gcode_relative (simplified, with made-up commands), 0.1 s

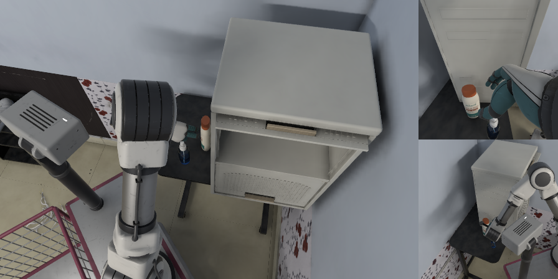R 621 240 942, 51 23 -83, 51 -86 7, 59, tips 15 10 124, 24 84 125, 6 85 125, -10 40 66. Camera 381 -267 1813, 28 42 -86, 83 -56 0

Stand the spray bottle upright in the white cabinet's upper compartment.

G91 G1 X-10.6 Y0.6 Z-4.8 A0.5 B-1.9 C-3.4 S59.4
